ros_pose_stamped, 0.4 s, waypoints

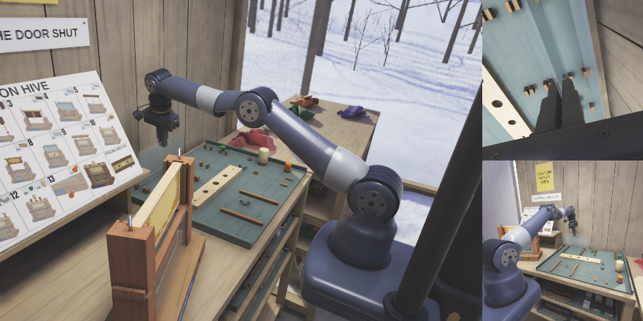R 756 -73 173, 9 -17 -98, 100 0 9, 3. Base. Camera 80 783 639, 36 -83 -43, -89 -44 9
pose: {position: {x: 0.7559, y: -0.0725, z: 0.1730}, orientation: {x: 0.706, y: 0.701, z: -0.031, w: 0.092}}
gripper: {position: 0.0035}
base: {forward: 0.0000, left: 0.0000, turn_left: 0.000}

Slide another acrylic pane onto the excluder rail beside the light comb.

pose: {position: {x: 0.7060, y: -0.0403, z: 0.3067}, orientation: {x: 0.684, y: 0.717, z: 0.007, w: 0.136}}
gripper: {position: 0.0005}
